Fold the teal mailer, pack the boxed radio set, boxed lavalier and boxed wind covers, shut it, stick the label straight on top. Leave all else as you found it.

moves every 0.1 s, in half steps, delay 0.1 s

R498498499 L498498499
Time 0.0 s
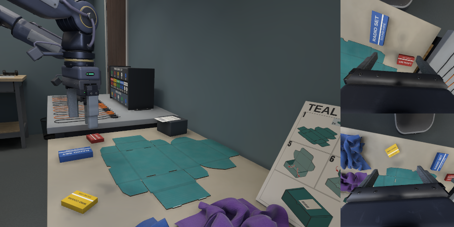C513 R448533374500600500432500573110e408450311 L415555455500600500432500573110e347460437

R498492499 L498492499
R498480499e502482501 L498478499e500482500
R497462501e502464501 L498462499e500464500
R498452499e502454501 L498452499e502454501
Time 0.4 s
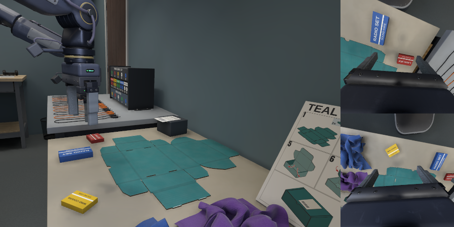C513 R448530374500600500432500573110e408449310 L415552455500600500432500573110e347459436

R498454499e501456503 L497456501e502456501
R498464499e502458504 L497464501e503460502
R497480501e502474504 L497480501e503476502
L498494499
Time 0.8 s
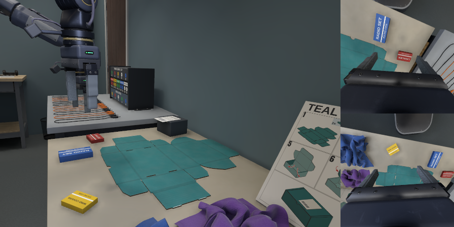C513 R448521374500600500432500573110e408439310 L415543455500600500432500573110e347450437

hold
hold
hold
hold
B506499494
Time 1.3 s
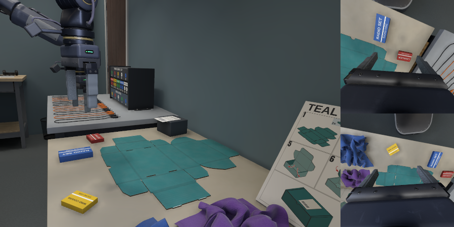C513 R448521374500600500432500573110e408438311 L415543455500600500432500573110e347449437

B519497481
B535493465
B548490453
B554489446
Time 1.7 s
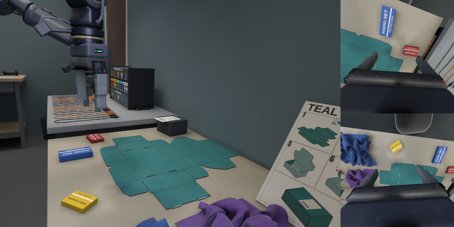C513 R457521371500600500437500578110e412438311 L429543455500600500437500578110e358449440

B557488443
B551489449
B542491458
B529495471
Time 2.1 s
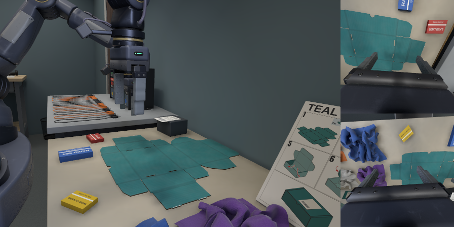C513 R479521364500600500450500587110e425438312 L465543451500600500450500586110e391449447

B512498487
hold
hold
hold
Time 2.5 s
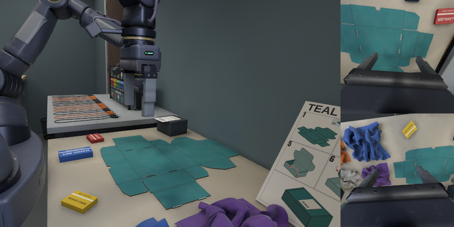C513 R483521361500600500453500588110e428438310 L471543449500600500453500588110e402448448

hold
hold
hold
hold
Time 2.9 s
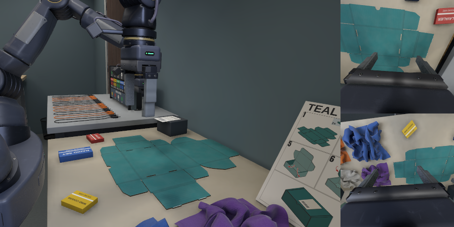C513 R484521362500600500453500588110e429438311 L472543449500600500453500588110e402449448

R493538519502500501460 L466516505498500499460
R492576540504500501460 L435534508496500499460
R489594549504500501460 L419542513497500497460
R489594547504500501500 L417542510497500497500
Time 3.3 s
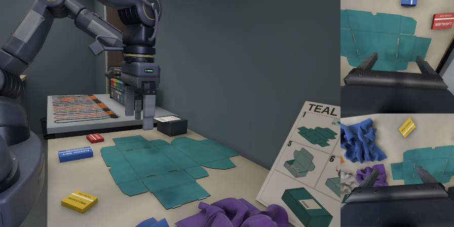C513 R483531367499600501453498588102e433439314 L464548450501600499453502588110e399447450

R487594546504500501461 L416542508494500498500
R489594547504500501500 L418542509494500498461
R490594545504500501500 L428548510
R491596537504500501500 L442558507498500499500
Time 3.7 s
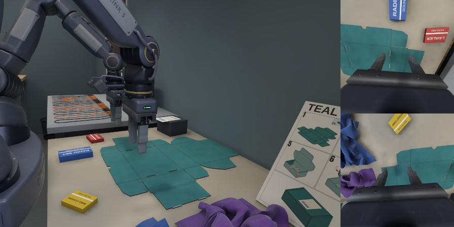C513 R481551377497600503453496588056e445441325 L447557453503600495453505588059e390445453

R494598521504500499500 L467570503498500499500
R497594509 L485574501
R497562501 L494552498
hold
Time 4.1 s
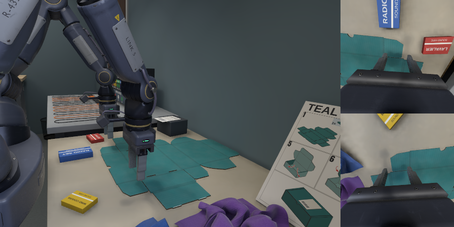C513 R480571381497600505453494588056e457448337 L441572453503600494453506588056e394448456

hold
L498496499
hold
hold
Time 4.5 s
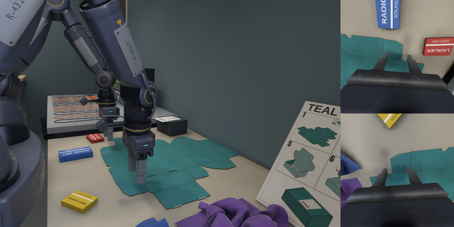C513 R480572381497600506453494588056e459450339 L441572453503600494453506588056e395449456

hold
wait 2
R498498499e508504490
Re518512475
Re526518463
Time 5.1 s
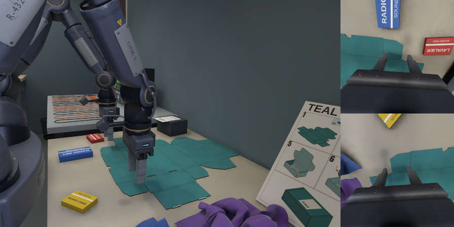C513 R480572381497600506453494588056e459450338 L441572453503600494453506588056e395449457

Re530524458
Re530526458
Re530528458
Re532532458
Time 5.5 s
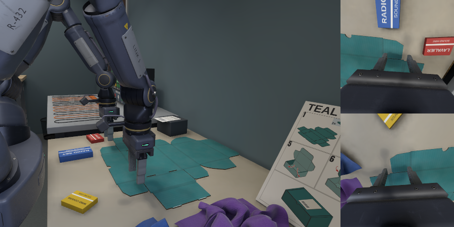C513 R480572381497600505453494588056e465454329 L441572453503600494453506588056e395449457

Re532536458
Re533540457
Re533546457
Re533552455
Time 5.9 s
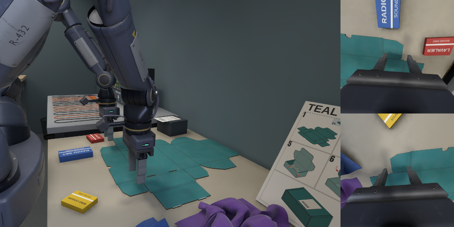C513 R480572381497600505453494588056e471461320 L441572453503600494453506588056e395449457

Re533558457
Re533564457
R498500499500498500500e534572459
Re533580461
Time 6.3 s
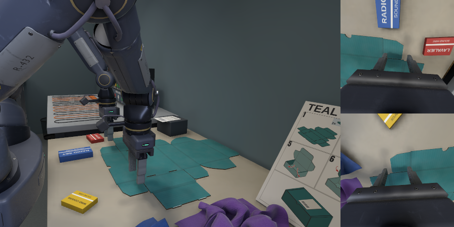C513 R480572381497600505453494588056e477472311 L441572453503600494453506588056e395449457

R498498499500500500500e525568471
Re512538483
hold
hold
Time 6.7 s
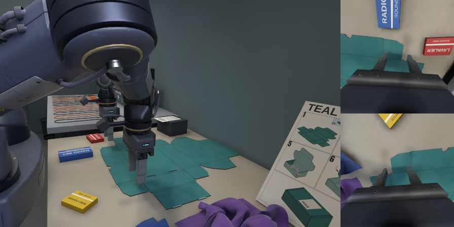C513 R480572381497600506453494588056e482485304 L441572453503600494453506588056e395449457

hold
R497518501 L501518498
R495536502 L499536496
R494546504 L499546496
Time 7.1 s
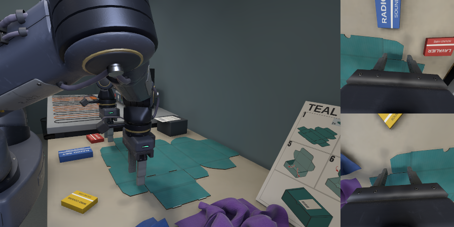C513 R480574381497600505453494588056e483486305 L441575453503600494453506588056e396449457

R494540504 L499540496
R494526506 L500526494
R492512510 L503512491
R491502512 L505502487
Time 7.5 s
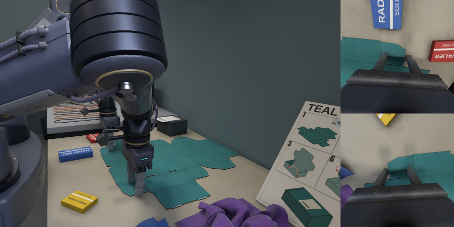C513 R479582382497600505453494588056e485490308 L442582452503600494453506588056e403454457

R491500514e507510511 L508500484
R495498507 L510498484
R503496503 L515498482
R514496503 L524498485
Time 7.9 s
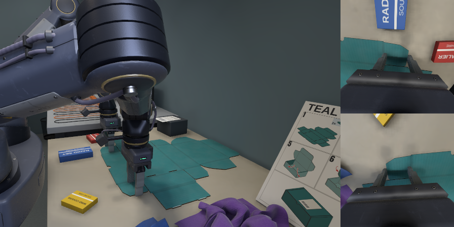C513 R479582383498600504453496588058e486491310 L443582450502600496453505588058e405454455

R523498508 L534498489
R534498519 L546498497
R542498526 L554498505
R542498530e511522510 L555498512
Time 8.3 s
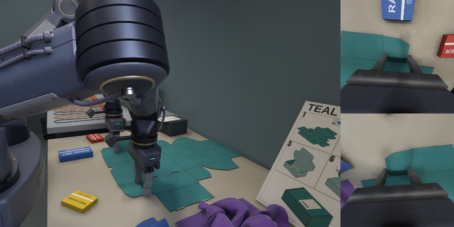C513 R485582383498600504453496588058e486492309 L448582450501600496452504588058e408456455

R540500531 L557500512
R543500533 L559498513
R542498530
R540494530 L555492512
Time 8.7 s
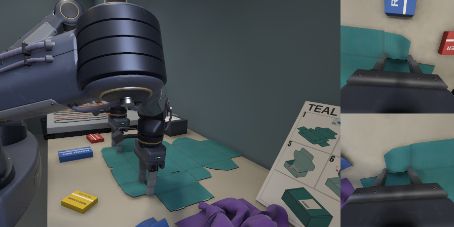C513 R486582384493600501455496589057e488495312 L450582451496600494450503587058e411459456

R540486530 L556486510
R539472533 L557472508
R538460537 L560458505
R534458540 L564456500503508480507
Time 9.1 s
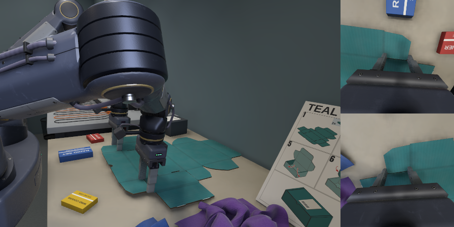C513 R486579384491600500456496590058e488494312 L450580451494600493449503586059e410459456

R534468542 L562466499502508477500
R543510522520492490507e497512473 L551506517494508475500
R551546501525492494500e498538448 L538542535491508473500
R548546498 L539542538494508475500
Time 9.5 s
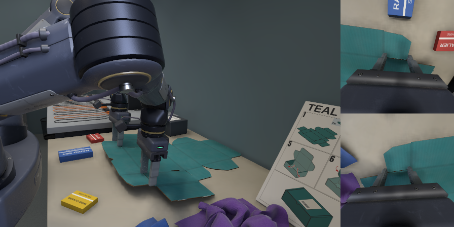C513 R491577386495600505455493589056e487491312 L450578452495599491449505586058e408456456

R512520490506498500500 L545512529
R498496499500500500500 L499500497500500500510 B500500500
hold
L497502501501502498489
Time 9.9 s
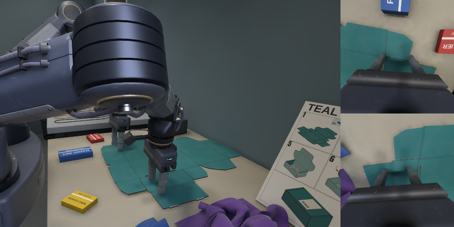C513 R494581385494599509453489588056e487496307 L449582454493599488448507585068e408459461

hold
hold
hold
hold
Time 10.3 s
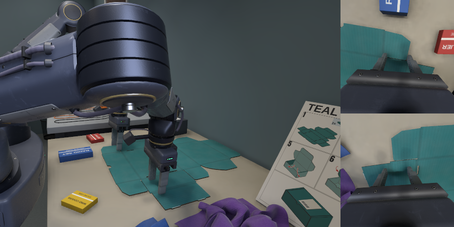C513 R494581385494599509453490588056e487495307 L449582454495599489449507586057e408459461

R481488495498502499500 L492486499502504494500
R462478488497502497500 L483474500503506491500
R450470486497502497500 L475468499505506491500
R452470487497502497500e487472489 L473468499505506491500
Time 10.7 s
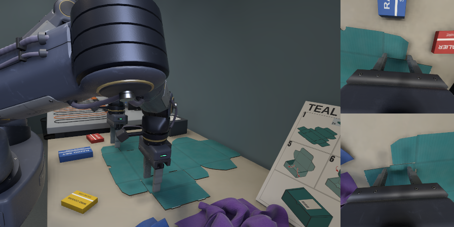C513 R489578383496600507454491588056e486492307 L447579454499600490452508587057e405456460

R454472487 L475468499505506491500
R456474486496502499500 L477470500505506491500
R469482491 L483482500504504495500
L492494499
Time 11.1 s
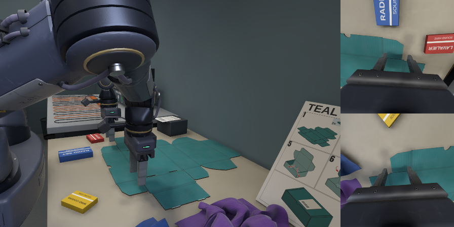C513 R480573381497600505455494589056e483486305 L442573454505600494456507589057e396450458

hold
hold
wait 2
L498498499
R496500501 L496498499
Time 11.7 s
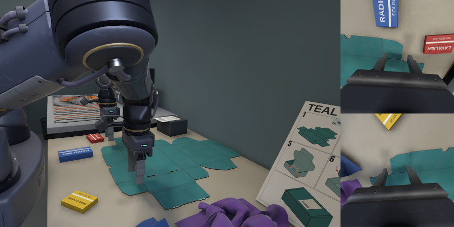C513 R479572381497600505455494589056e482485305 L442573454505600494456507590057e395449457

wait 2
R498498499
hold
R498508499 L498508499
R497526501 L501524496
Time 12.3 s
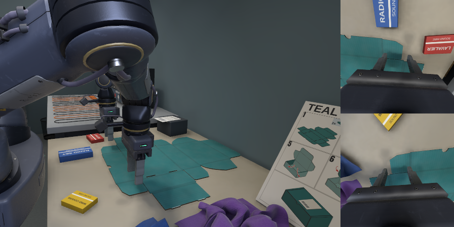C513 R479572381497600505455494589056e482485305 L442572454505600494456507590057e395449457

R497538503 L504538495499498502500
R497544503e517532512 L504544495
R496536505e515530512 L504536495499498502500
R493522506501500498500 L503522491
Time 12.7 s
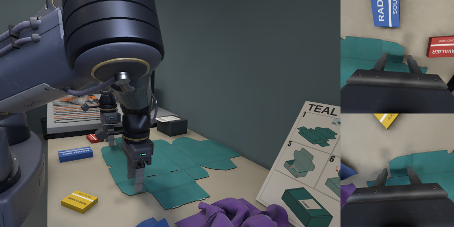C513 R479579381497600505455494589056e485489307 L442579453503600494455507589057e401453458

R492508510 L504508489
R491502514 L504502484
R487500519 L499500491
R483500524502498501500 L487498500500498500500
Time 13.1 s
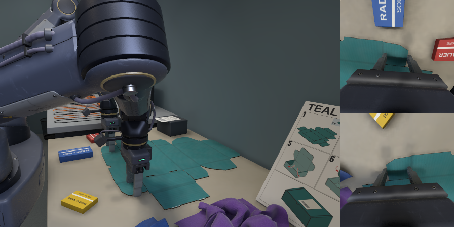C513 R478583383498600504455495589057e486491310 L443582451503600494455506589058e405455457

R475500523504496501500 L479498499
R469500514 L475498493498498499497
R472498507 L479498488
R481498506
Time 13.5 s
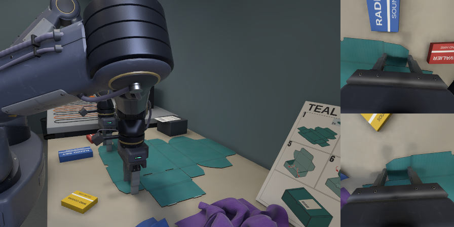C513 R475583385498600504454495588058e487491313 L439583453502600496453505588059e404453456

R488494509 L500494489
R492490510 L503488491
R491480512e499500497 L504480489
R489468513 L505470485
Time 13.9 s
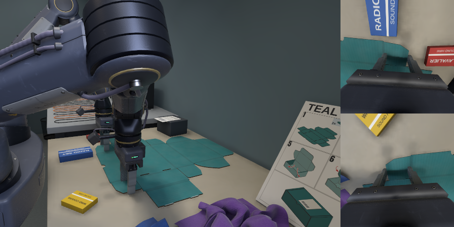C513 R473582385498600504454496588058e487490313 L438582452502600496453504588058e402452456

R487462519 L509462482
R485460522 L511462476
R495488509507498505500 L503490491493500495500
R509532482512498507500 L489534517488500491500
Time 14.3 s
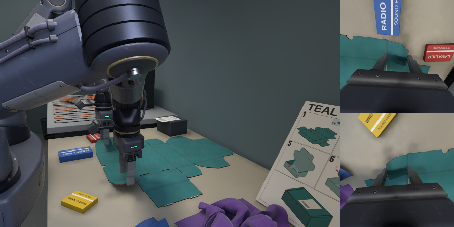C513 R472575386498600503454496589058e485486313 L438575451502600496453504588058e398449454

R515552471512500507500e501540445 L483552530488500491500
R510532478e500530464 L486532520
Re500510487
hold
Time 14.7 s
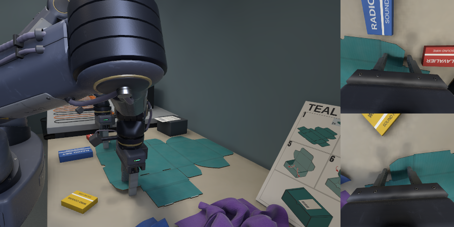C513 R475582382495599509453489588056e485492306 L437582455505599490453511588056e398453462

hold
R490498516504500501500 L507498488496500499500
R480494531509500505500 L511494474491500497500
R479468535525500513500 L513470471474500489500
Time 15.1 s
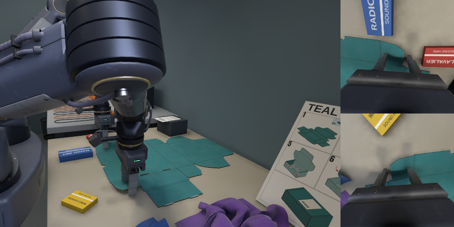C513 R474582383495599510453488588056e485492306 L437581454506599489453512588056e398453462

R480440531539500521500e479520430 L512442473461500479500
R473430545541500521500 L522430457462502476500
R466444558531500515500 L531442443471502481500
R467462562518500509500 L535460440
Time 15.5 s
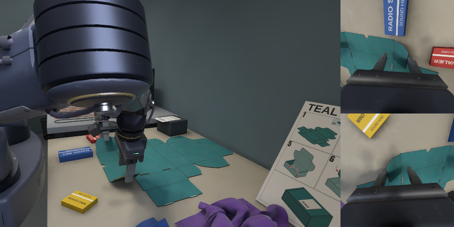C513 R470572390484594530456466583056e483494297 L439572448516594469456535583056e384453471

R465480562e521504548 L533480440492500497500
R467504554e524510562 L529504443
R471520549e524514558 L526520448
R477532539 L518532462
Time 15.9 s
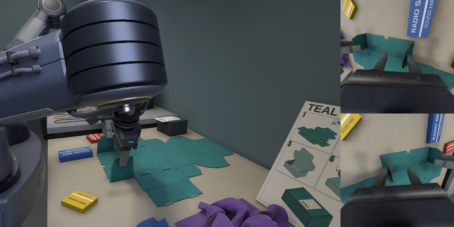C513 R464568402480591537457458580056e486495305 L446567436519591463458542580056e387453470

R485536524500500500500 L511536474
R489534513 L505534485
R494530504 L501530492
R497518501 L499518497
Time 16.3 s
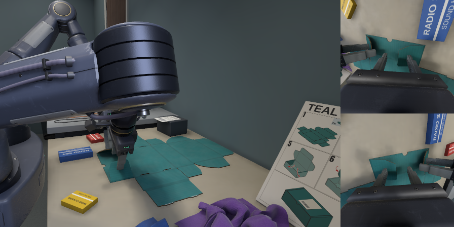C513 R461575408480591537457458580056e490498314 L450574430519591462458542580056e396458469

R499502497 L497502501
R504476489 L492476510
R511454476498500499500e487480472 L488454521502500501500
R519440464493500495500e481464465 L481440536508500503500
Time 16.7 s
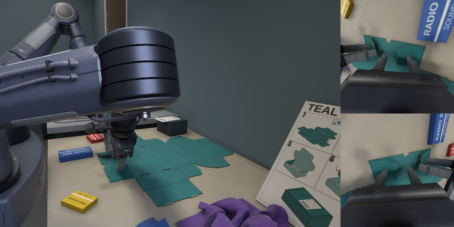C513 R461575408480591537458458580056e489498314 L449575430519591462458542580056e396458470

R526438458489500494500e476454466 L479438546511500504500
R541440453486500493500e473452469 L482440561514500507500
R558446453482500491500e475458474 L490446575517500511500
R580466467483500489500e489478496 L514468584519500511500
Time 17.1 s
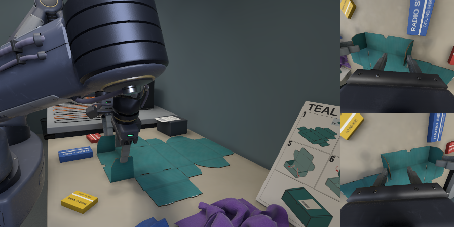C513 R467563399484594531456465583056e485489306 L446563439517594469456535583056e384449465

R595492486483500489500e505498517 L539492587517500511500
R603510499484500492500e516510533 L553510588516500510500
R603516504484500492500e519516541 L560516586516500508500
R598520510486500491500e522522551 L564520576515500505500
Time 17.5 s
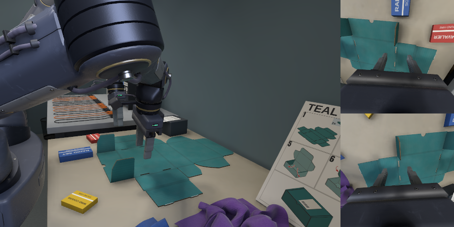C513 R486560395490598519454479586056e484487308 L453560458510598481454521586056e388450465

R597524520488500491500e524528558 L568524570513500505500
R592530534490500492500e525534566 L575530562511500504500
R585536542491500495500e522538574 L581536551509500503500
R583540547493500495500e519544582 L584540543508500503500
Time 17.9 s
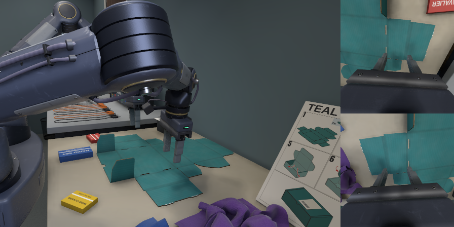C513 R506565399494599510453489588056e489493319 L467565472505599490454511588056e402459467

R576538547493500495500e515546582 L580538538506500502500
R548524532 L551524523504500501500
L518508509
R498498499
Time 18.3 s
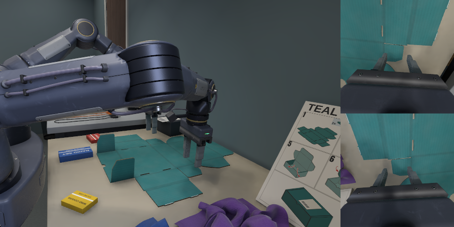C513 R521572407496600505453494588056e492501333 L483572480502600494453507588056e416472468

hold
R499502502 L500502500
R499518504 L503516499
R498532506 L501532498
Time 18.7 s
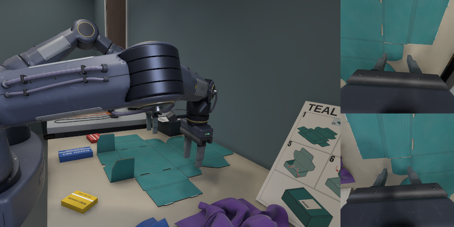C513 R521573407497600505453494588056e492501334 L483572480503600494453507588056e416473468

R496542505 L501542498
R495542507 L501542496
R495528507 L504528495
R492514510 L503516491
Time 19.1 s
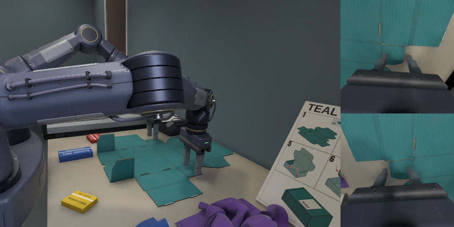C513 R521581409497600505453494588056e493505335 L484580480503600494453507588056e419477468

R491504512 L505504487
R491500514 L505500485
R497500509 L509498486
R504498508 L514496484
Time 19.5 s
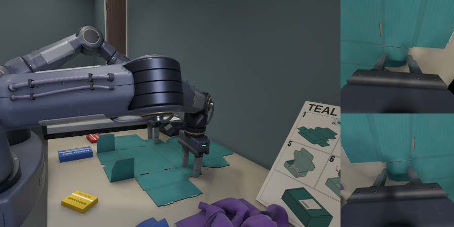C513 R520583410497600504453495588058e493506337 L485582478503600495453506588057e420478467

R507500505 L519498483
R504500506e501514503 L517498483
R500498506
R497496508 L509494486
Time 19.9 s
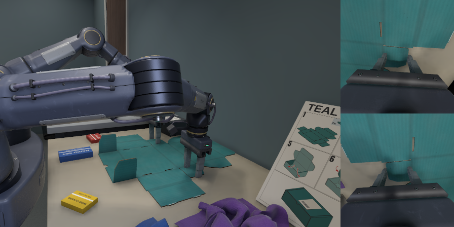C513 R522583410497600504453496588058e493506338 L487582478502600496453505588058e422479466

R493492508 L507490488
R492486510 L505484487
R489474513 L504474484
R488464517 L507464481
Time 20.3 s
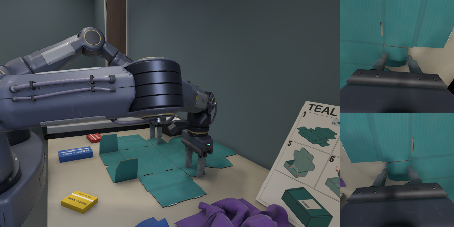C513 R523582410498600504453496588058e493506338 L487581478502600496453505588058e422479466

R484458520 L511460476
R487468519 L510470478
R499510496509498503500 L496512501491500495500
R512548473512500507500e509542458 L482550525488500493500
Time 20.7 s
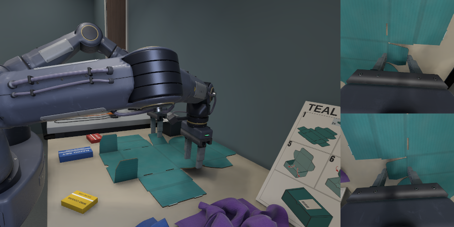C513 R522575411498600503453496588058e492502339 L488574476502600496453505588057e421475464

R512546473511500506500 L483546524489500494500
L493514512
R497498497
hold
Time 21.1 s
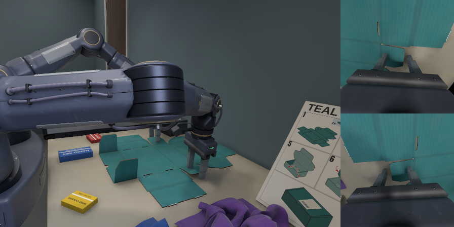C513 R524582408495599509453489588056e493508333 L486581480505599490453512588056e419479470

L498500499
hold
R495498509502500501500 L501498492
R485496522504500501500 L508496479496500499500
